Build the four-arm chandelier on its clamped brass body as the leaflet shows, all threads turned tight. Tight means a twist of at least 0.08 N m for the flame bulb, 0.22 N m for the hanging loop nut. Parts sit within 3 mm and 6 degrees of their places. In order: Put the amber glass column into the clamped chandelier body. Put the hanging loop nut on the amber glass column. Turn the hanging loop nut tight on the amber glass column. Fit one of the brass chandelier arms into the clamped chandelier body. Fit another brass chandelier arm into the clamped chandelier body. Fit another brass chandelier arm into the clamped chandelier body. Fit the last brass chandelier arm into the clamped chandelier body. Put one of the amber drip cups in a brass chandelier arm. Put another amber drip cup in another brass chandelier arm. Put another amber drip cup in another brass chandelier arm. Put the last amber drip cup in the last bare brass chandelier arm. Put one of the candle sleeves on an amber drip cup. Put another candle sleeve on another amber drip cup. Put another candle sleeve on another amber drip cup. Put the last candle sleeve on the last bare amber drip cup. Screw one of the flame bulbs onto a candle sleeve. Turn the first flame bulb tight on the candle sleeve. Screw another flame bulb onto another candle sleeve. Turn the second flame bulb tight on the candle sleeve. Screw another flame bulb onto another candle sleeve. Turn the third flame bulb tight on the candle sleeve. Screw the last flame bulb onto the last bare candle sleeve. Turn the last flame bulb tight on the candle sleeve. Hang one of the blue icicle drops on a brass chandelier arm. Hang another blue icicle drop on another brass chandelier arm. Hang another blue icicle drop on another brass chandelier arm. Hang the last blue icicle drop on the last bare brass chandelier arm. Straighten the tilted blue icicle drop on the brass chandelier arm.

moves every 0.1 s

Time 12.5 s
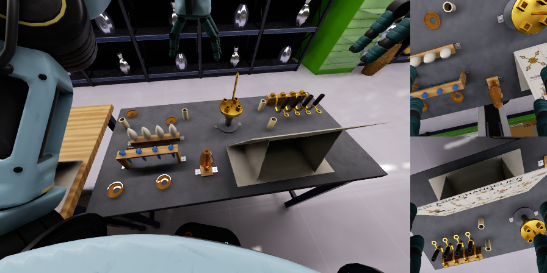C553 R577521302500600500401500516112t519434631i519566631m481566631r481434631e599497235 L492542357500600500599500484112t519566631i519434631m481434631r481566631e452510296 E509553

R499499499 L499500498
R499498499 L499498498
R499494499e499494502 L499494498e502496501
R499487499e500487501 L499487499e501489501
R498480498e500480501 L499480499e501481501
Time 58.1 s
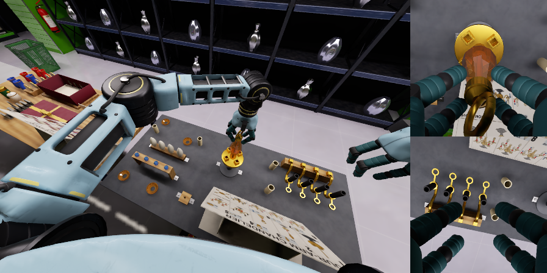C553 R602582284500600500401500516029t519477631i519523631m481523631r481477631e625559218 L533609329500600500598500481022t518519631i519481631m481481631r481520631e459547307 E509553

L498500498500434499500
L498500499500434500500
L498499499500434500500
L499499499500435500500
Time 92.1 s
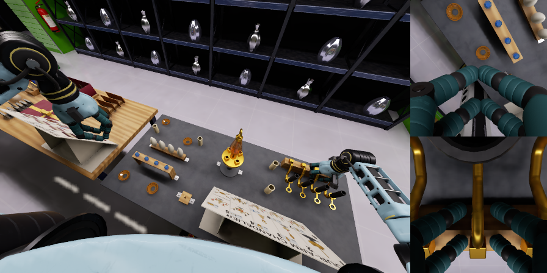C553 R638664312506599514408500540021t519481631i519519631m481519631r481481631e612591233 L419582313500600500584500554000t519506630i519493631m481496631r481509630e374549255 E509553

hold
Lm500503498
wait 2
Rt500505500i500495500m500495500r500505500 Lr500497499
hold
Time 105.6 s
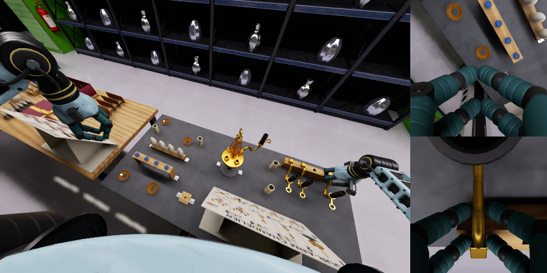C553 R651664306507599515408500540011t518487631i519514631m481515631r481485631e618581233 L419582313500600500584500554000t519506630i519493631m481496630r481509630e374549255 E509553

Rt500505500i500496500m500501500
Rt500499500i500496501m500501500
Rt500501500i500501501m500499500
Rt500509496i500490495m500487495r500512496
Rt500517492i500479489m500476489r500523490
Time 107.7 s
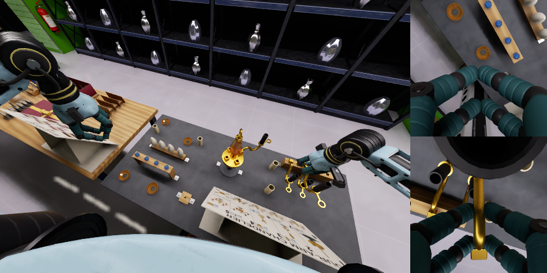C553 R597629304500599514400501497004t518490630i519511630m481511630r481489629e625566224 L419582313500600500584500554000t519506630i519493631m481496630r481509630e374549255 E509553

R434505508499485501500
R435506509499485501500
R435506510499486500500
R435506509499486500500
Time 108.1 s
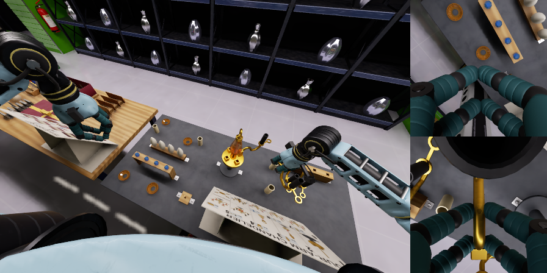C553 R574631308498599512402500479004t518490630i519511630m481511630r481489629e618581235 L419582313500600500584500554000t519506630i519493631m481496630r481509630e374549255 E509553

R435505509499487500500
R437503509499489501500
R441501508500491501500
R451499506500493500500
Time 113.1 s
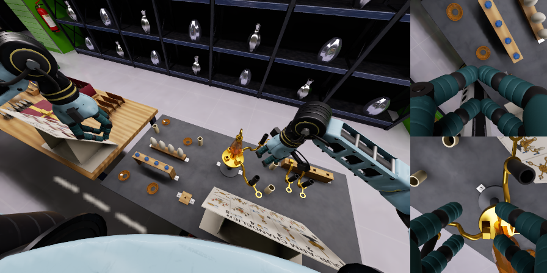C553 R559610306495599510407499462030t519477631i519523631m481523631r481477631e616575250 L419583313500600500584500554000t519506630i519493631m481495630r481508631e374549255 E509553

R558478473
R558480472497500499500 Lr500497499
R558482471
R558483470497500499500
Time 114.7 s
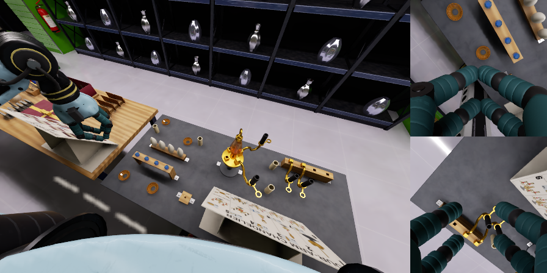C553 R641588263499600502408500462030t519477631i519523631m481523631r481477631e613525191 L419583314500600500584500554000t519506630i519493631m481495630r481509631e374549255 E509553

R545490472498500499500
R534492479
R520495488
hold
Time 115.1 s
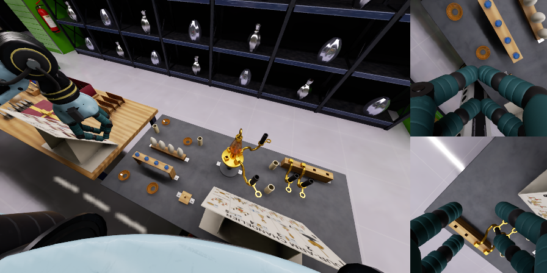C553 R654585254499600501408499462030t519477631i519523631m481523631r481477631e613525190 L419582314500600500584500554000t519506630i519493631m481495630r481509631e374549255 E509553

hold
hold
hold
hold
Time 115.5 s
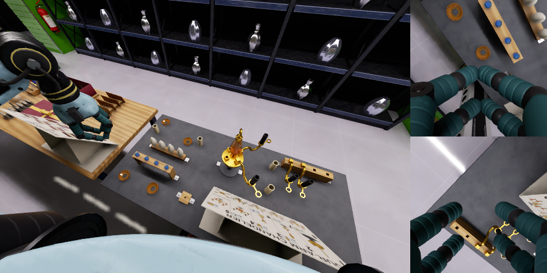C553 R655585254500600500408500462030t519477631i519523631m481523631r481477631e613525190 L419582314500600500584500554000t519506630i519493631m481495630r481509631e374549255 E509553

hold
R499500499
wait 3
B502504504
B506514516
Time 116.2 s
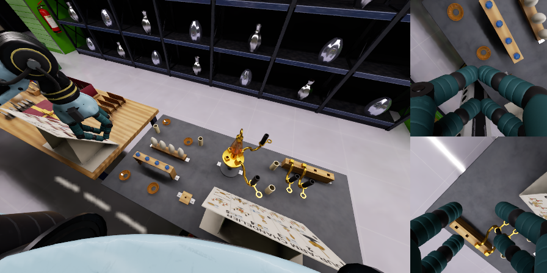C553 R655585254499600501408500462030t519477631i519523631m481523631r481477631e612525190 L418582314500600500584500554000t519506630i519493631m481495630r481509631e373549256 E509553

B511528531
B515540545
L491504504500500499500m500504499 B518549554
R494497503499500499500 B520552558
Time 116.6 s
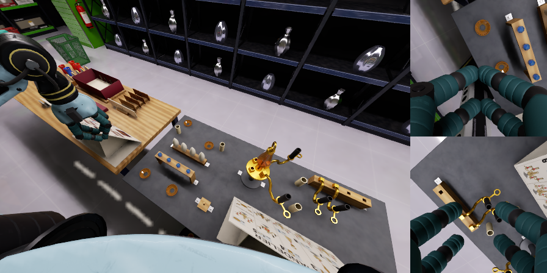C553 R654585254500600500408500462030t519477631i519523631m481523631r481477631e614525186 L417583314500600500584500554000t519506630i519493631m481495630r481509631e376549256 E509553

B519549555
Lr500496498 B516541546
B511529533
L506496494 B506515517
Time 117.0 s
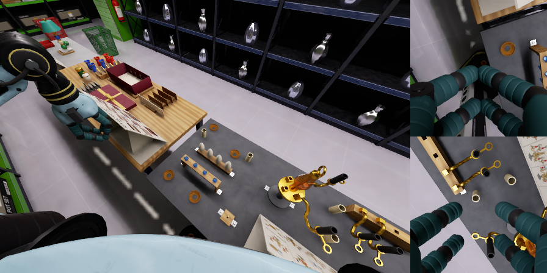C553 R656584253500600499408500462030t519477631i519523631m481523631r481477631e616525187 L419583313501600500584499554000t519506630i519493631m481496630r481509631e377549254 E509553

hold
hold
hold
Lm500503498
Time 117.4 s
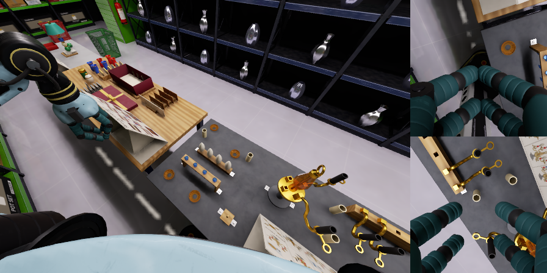C553 R655585254500600500408500462030t519477631i519523631m481523631r481477631e612525191 L418582314500600500584500554000t519506630i519493631m481496630r481509630e372549256 E509553

hold
hold
Lr500497499
hold
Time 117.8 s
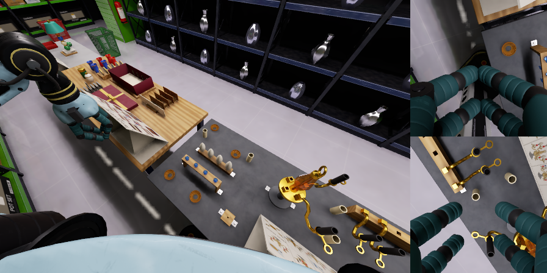C553 R655585254500600500408500462030t519477631i519523631m481523631r481477631e613525190 L419583313500600500584500554000t519506630i519493631m481495630r481509630e374549255 E509553

hold
hold
hold
hold
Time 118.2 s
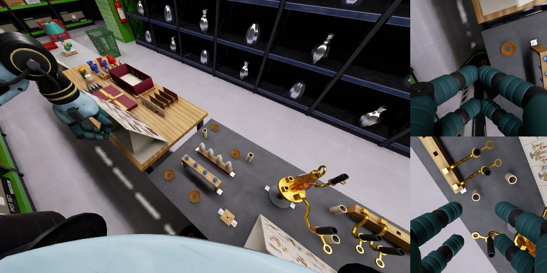C553 R655585254500600500408500462030t519477631i519523631m481523631r481477631e613525191 L419582313500600500584500554000t519506630i519493631m481496630r481509631e374549255 E509553

E488498
E464495
E439492
E428490
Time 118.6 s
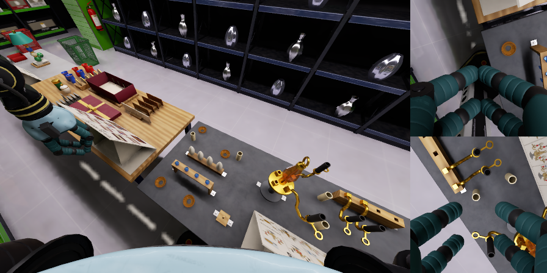C552 R649585279500600500415500448030t519477631i519523631m481523631r481477631e617526209 L406583299500600500574500567000t519506630i519493631m481496630r481509631e371549235 E500551

E440492
hold
hold
hold
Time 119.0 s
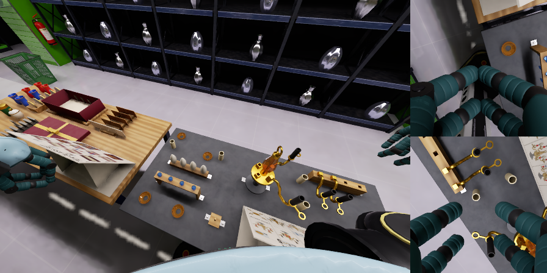C550 R638586302500600500425500434030t519477631i519523631m481523631r481477631e619526228 L395583283500600500562500578000t519506630i519493631m481496630r481509631e371550213 E490550

hold
hold
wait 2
R500514498501507501500
R500530498502515501500
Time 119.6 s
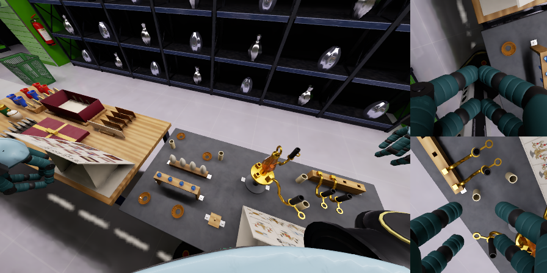C550 R638589302499600500422500438030t519477631i519523631m481523631r481477631e619526229 L395583282500600500562500578000t519506630i519493631m481496630r481509631e372550213 E490550

R500547497504527502500
R500556497505537502500
R500562497507545502500
R499563497508549502500
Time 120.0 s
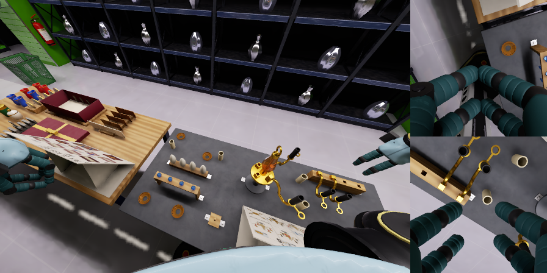C550 R638609302499600507402500479030t519477631i519523631m481523631r481477631e619527229 L395583282500600500562500578000t519506630i519493631m481496630r481509631e371550213 E490550

R499563496508548501500e503505506
R499560496507543500500e505508512
R499551497506533499500e505508514
R498539497504522499500e504507514
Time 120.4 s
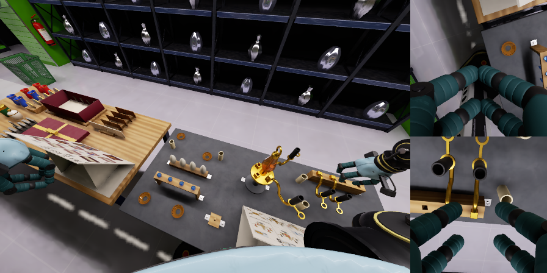C550 R638630302504599514404499528030t519477631i519523631m481523631r481477631e621530233 L395584282500600500562500578000t519506630i519493631m481496630r481509631e371550213 E490550

R498523498502512499500
hold
hold
hold
hold
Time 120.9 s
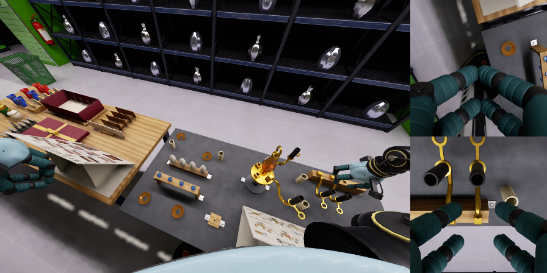C550 R638634301505599515406500535030t519477631i519523631m481523631r481477631e621531235 L395584282500600500562500578000t519506630i519493631m481496630r481509631e371550213 E490550

R504510507t500501500i500496499m500496499r500504499
R507521516t500508498i500485496m500486496r500514496
R511531526t500502500i500494499m500495499r500505499
R512537530500501499500t500510497i500485495m500485495r500515495
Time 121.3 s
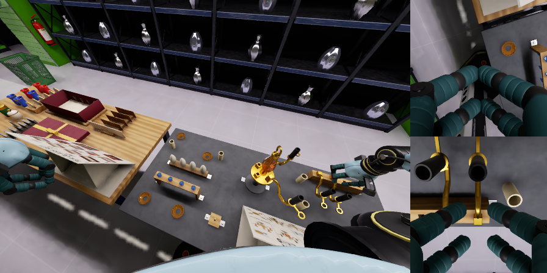C550 R640640306505599515406500534016t519482630i519515629m481515629r481485629e623537241 L395584283500600500562500578000t519506630i519493631m481496630r481509631e372550213 E490550

R511542528t500501500i500499500m500499500r500501500
R509545522t500498501i500506502m500505502r500495502
R505544513
R503540506
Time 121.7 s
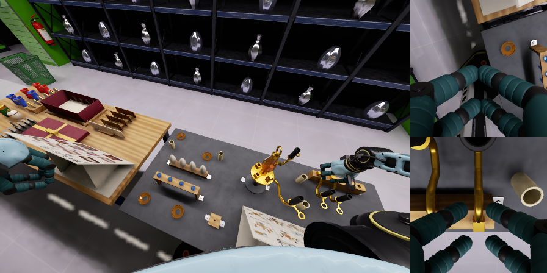C550 R643656315505599514406500535018t519482630i519516630m481516630r481484630e624550252 L395584282500600500562500578000t519506630i519493631m481496630r481509631e371550212 E490550

R501531502
R501522500501500499500
R500512500
hold
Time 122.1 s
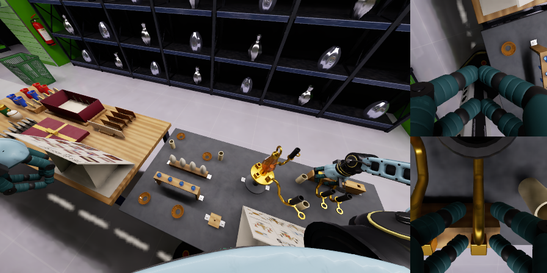C550 R643665316506599515406500535022t519481631i519519631m481519631r481482631e623556257 L395584282500600500562500578000t519506630i519493631m481496630r481509631e371550213 E490550

hold
R500499499
hold
Lm500504499r500496499
hold
Rt500504500i500495500m500496500r500504500
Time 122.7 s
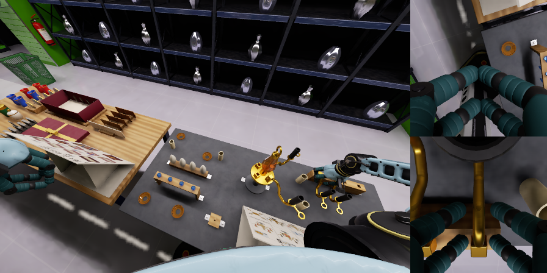C550 R644665316506599515406500535022t519481631i519519631m481519631r481482631e623556257 L395584282500600500562500578000t519506630i519493631m481496630r481509631e371550213 E490550

Li500503498r500496498
Rt500504500i500495500m500496500r500504500
Rt500504500i500495500m500496500r500504500
Rt500504500i500495500m500501500r500499500
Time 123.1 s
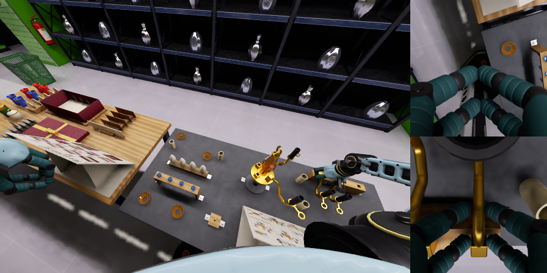C550 R644665316506599515406500535011t519486631i519513631m481515631r481485631e623556257 L395584282500600500562500578000t519506630i519493630m481496631r481509631e371550213 E490550

Rt500504500i500495500m500501500r500499500
Rt500504501i500500499
Rt500503499i500492497m500492498r500508498 Lm500503498
Rt500511494i500480490m500480491r500520491
Rt500517489i500470482m500470484r500530484
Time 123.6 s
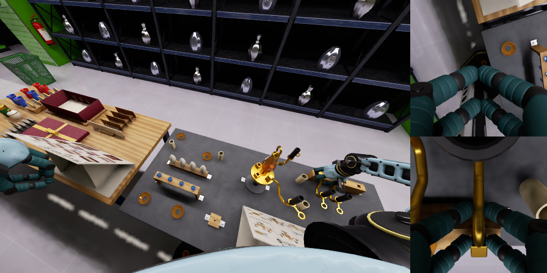C550 R644665316506599515406500535006t519489631i519511631m481514631r481486631e623556257 L395584282500600500562500578000t519506630i519493630m481496630r481509630e371550213 E490550

R500493499t500516491i500472484m500474486r500527486 Lr500497499
R499481498t500512495i500478489m500480491r500520491
R498468499500495500500t500513494i500477488m500480490r500520490 Li500504499
R495457500500487500500t500515493i500474486m500477488r500522489
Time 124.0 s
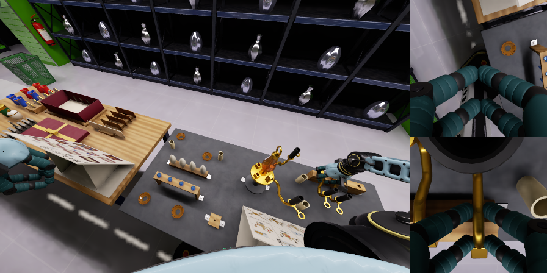C550 R643660315506599515406501534005t518489630i519510631m481512630r481489630e623552255 L395584282500600500562500578000t519506630i519493630m481495630r481509631e371550213 E490550

R491449505500475500500t500518491i500472483m500474486r500525486
R484444511499464500500t500518490i500471482m500474485r500526485
R479444518499454500500
R474447524499448501500e501499495
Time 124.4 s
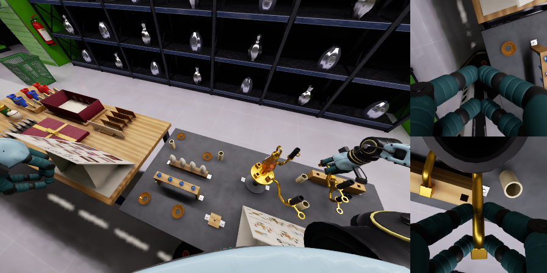C550 R639642319501599516400501496004t518489630i519510631m481511630r481489630e624544249 L395584282500600500562500578000t519506630i519493631m481495630r481509631e371550213 E490550

R473453528499444501500
R472458530499443500500
R472464531499443500500
R471468531499444500500
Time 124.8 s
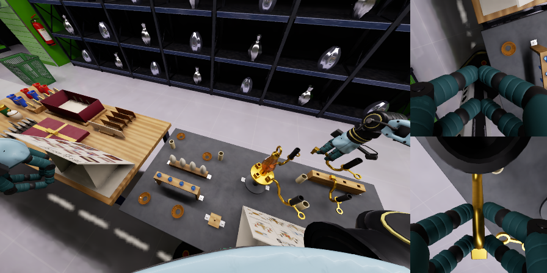C550 R629627330491599511426501432004t518489629i519510631m481511630r481489630e624547252 L395584282500600500562500578000t519506630i519493631m481495630r481509631e371550213 E490550

R470473531499444500500
R468477531500444499500
R466482530500444499500
R463487529500444499500
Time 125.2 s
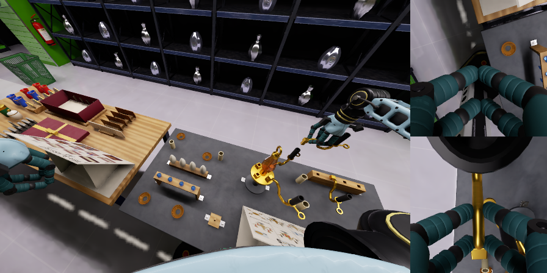C550 R618618341486599502487500401004t518489629i519510631m481511630r481489630e621555264 L395584282500600500562500578000t519506630i519493631m481495630r481509631e371550212 E490550

R460493525500444499500
R457499521501444499500
R454505514501444499500
R452510506501444499500
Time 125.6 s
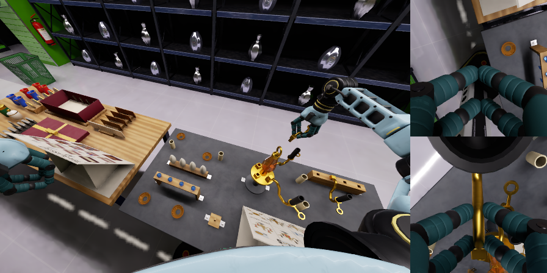C550 R603618349489599493554500416004t518489629i519510631m481511630r481489630e614561276 L395584282500600500562500578000t519506630i519493631m481495630r481509631e372550212 E490550

R450514498501444499500t501518491i499470481m499475486r499525486
R450517491501444499500
R449520485501444500500
R447522480501445500500
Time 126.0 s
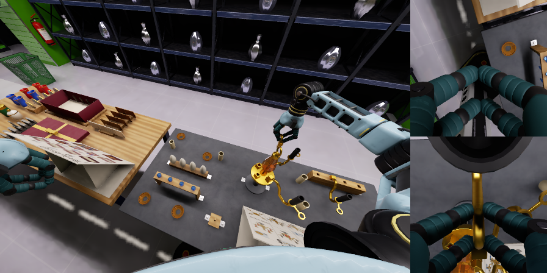C550 R585624347497599489596499471004t518489629i519510631m481511630r481489630e611565280 L395584282500600500562500578000t519506630i519493631m481495630r481509631e372550212 E490550

R447522476500449500500
R449521473500454500500
R457517475500464501500
R467513480500475501500e496504504
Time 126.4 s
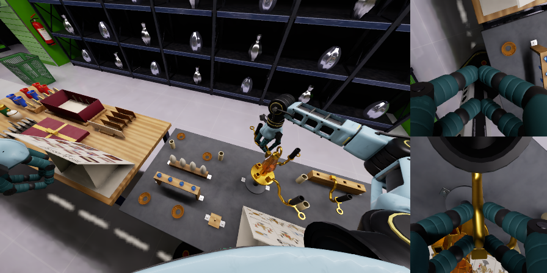C550 R568631339505599489596499529004t518489629i519510631m481511630r481489630e609568282 L395584282500600500562500578000t519506630i519493631m481495630r481509631e372550212 E490550

R480508487500485501500
R491503493
Rt501518491i499470481m499475486r499525486
R500500499i499470481m499475486r499525486
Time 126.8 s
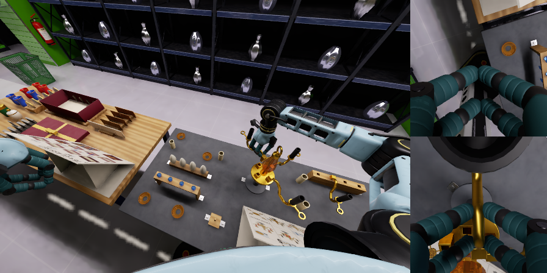C550 R562633336505599490591499542004t518489629i519510631m481511630r481489630e608568283 L395583282500600500562500578000t519506630i519493631m481495630r481509631e372550212 E490550

Ri499470481m499475486r499525486
Ri499470481m499475486r499525486
R499499497i499470481m499475486r499525486
R496500493i499470481m499475486r499525486
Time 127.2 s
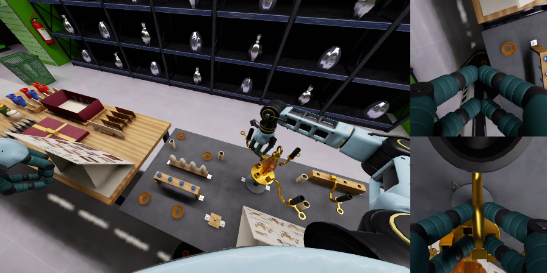C550 R562634335505599490591500542004t518489629i519510631m481511630r481489630e608568283 L395583282500600500562500578000t519506630i519493631m481495630r481509631e372550212 E490550

R494501490501501499500i499470481m499475486r499525486
R493502489i499470481m498475486r498525486
R494503491i499470481m498475486r498525486
R496504494i499470480m498475486r498525486
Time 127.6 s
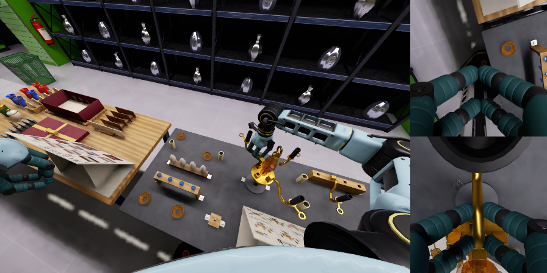C550 R560635332506599490591498541004t518489629i519510631m481511630r481489630e608569282 L395583282500600500562500578000t519506630i519493631m481495630r481509631e372550212 E490550

R499505497i498470480m498475486r498525486
R500506499500500500500i498470480m498475486r498525486
Ri498470480m498475486r498525486 Lm500504499
R500502499i498470480m498475486r498525486
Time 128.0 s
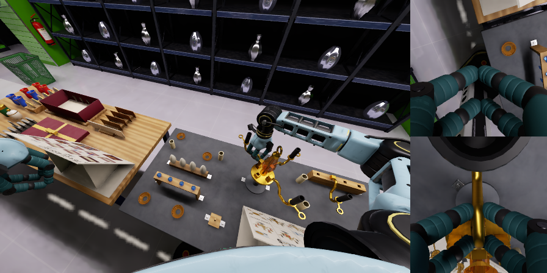C550 R559637332506599490591498541004t518489629i519510630m481511630r481489630e608569283 L395583282500600500562500578000t519506630i519493631m481496630r481509631e372550212 E490550

Rt501518491i498470480m498475486r498525486
Ri498470480m498475486r498524486
Ri498470480m498475486r498524486 Lr500496498
Ri498470480m498475486r498524486
R500502499i498470480m498475486r498524486
R500508499i498470480m498475486r498524486
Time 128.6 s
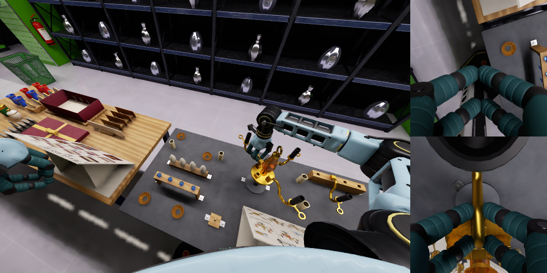C550 R559637332506599490591498541004t518489629i519510630m481511630r481489630e608569283 L395583282500600500562500578000t519506630i519493631m481496630r481509630e372550212 E490550

R501512499i498470480m498475486r498524486
R501511499i498470480m498475486r498524486
R500507499i498470480m498475486r498524486 Lm500503498
Ri498470480m498475486r498524486
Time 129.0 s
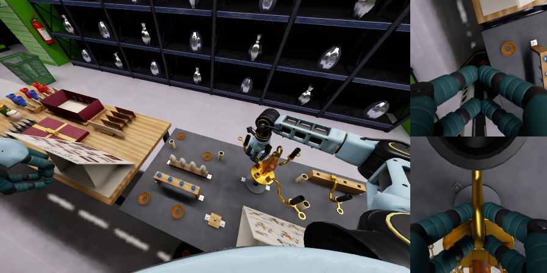C550 R559641332506599490591498541004t518489629i519510630m481511630r481489630e607571283 L395583282500600500562500578000t519506630i519493631m481496630r481509630e372550212 E490550

Ri498470480m498475486r498524487
Ri498470480m498475486r498524487
Ri498470480m498475486r498524487 Lr500497499
Ri498470480m498475486r498524487
Rt501509496i499483492m499487494r499513494
Rt500499500i500499500m500499500r500499500
Rt500498500i500502500m500502500r500498500 Lm500503499
Rt500496500i500504500m500504500r500496500
R501501498t500491500i500511499m500509500r500491500
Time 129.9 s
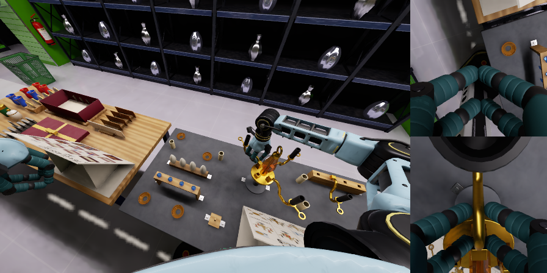C550 R559641332506599490591498541012t518486630i519514631m481514630r481486630e607571283 L395583282500600500562500578000t519506630i519493631m481495630r481509630e372550212 E490550

Rt500491501i500512500m500511501r500489501
Ri500508500r500492501
Rt500497501m500504501r500496501
R500493500
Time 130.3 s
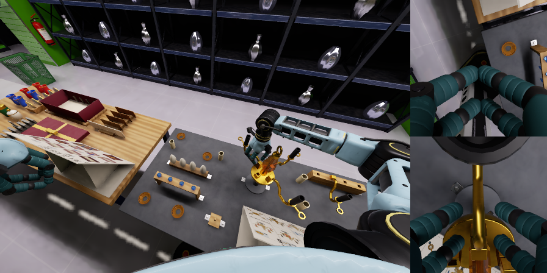C550 R559641332506599490591498541029t518478631i519523631m481523631r481477631e607571283 L395583282500600500562500578000t519506630i519493631m481495630r481509630e372550212 E490550

R500482500
R503470502500505500500
R508462506500512500500
R517457510500524500500
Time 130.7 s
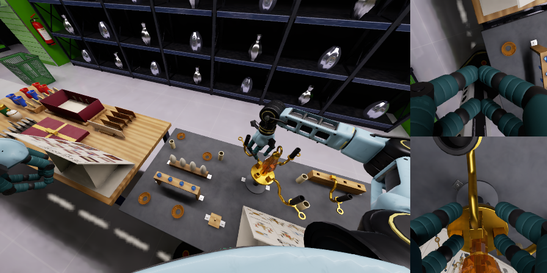C550 R561631333505599490595498532029t518477631i519523631m481523631r481477631e609568282 L395583282500600500562500578000t519506630i519493631m481495630r481509630e372550212 E490550

R529455513499535500500
R539457511499545500500 Lr500496499
R547463506499550500500 Lm500504499
R550471499499553500500
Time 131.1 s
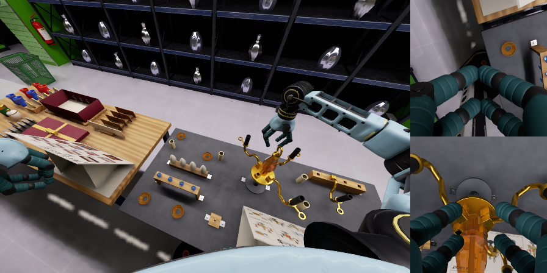C550 R575616337499599488597499478029t518477631i519523631m481523631r481477631e613562278 L395583282500600500562500578000t519506630i519493631m481495630r481509631e372550212 E490550

R551479494499554500500
R550487489499555500500
R548493485499555500500
R546497482500555501500
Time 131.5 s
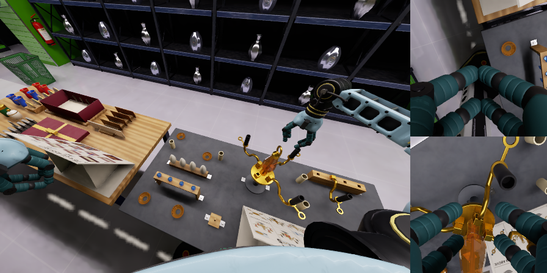C550 R592612333490599491561499421030t518477631i519523631m481523631r481477631e620556267 L395583282500600500562500578000t519506630i519493631m481496631r481509631e372550212 E490550

R545500480500555501500
R543503479500554501500
R541505478500554500500
R540508476500554500500e505480464
